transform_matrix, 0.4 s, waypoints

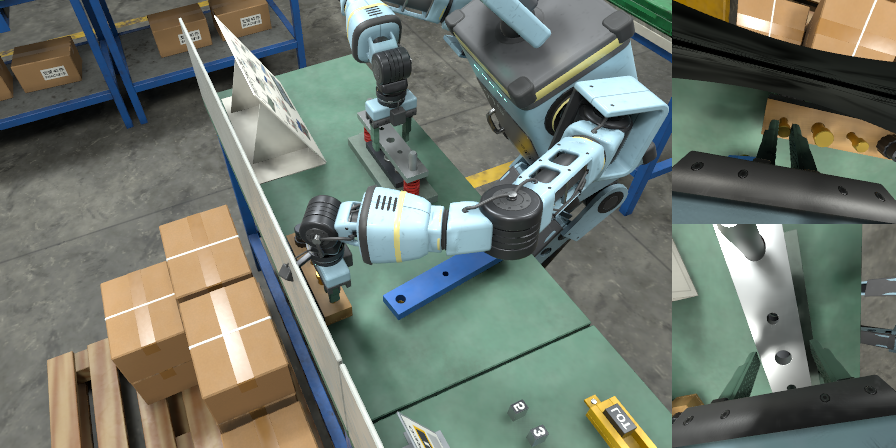R 380 -57 953, 0 0 -100, -99 -11 0, 70. L 637 301 916, 0 0 -100, 11 -99 0, 17. Base. Camera 744 922 1811, -14 -66 -74, -96 28 -7
right matrix: 0.113 -0.994 -0.001 0.380 -0.994 -0.113 0.002 -0.057 -0.003 0.000 -1.000 0.953; gripper: 0.070
left matrix: 0.994 0.113 0.002 0.637 0.113 -0.994 0.001 0.301 0.002 -0.001 -1.000 0.916; gripper: 0.017
base: 0.000 0.000 0.000

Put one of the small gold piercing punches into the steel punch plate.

right matrix: 0.113 -0.994 -0.001 0.392 -0.994 -0.113 0.001 -0.081 -0.001 0.001 -1.000 1.002
left matrix: 0.994 0.113 0.000 0.630 0.113 -0.994 0.002 0.289 0.000 -0.002 -1.000 0.971; gripper: 0.000
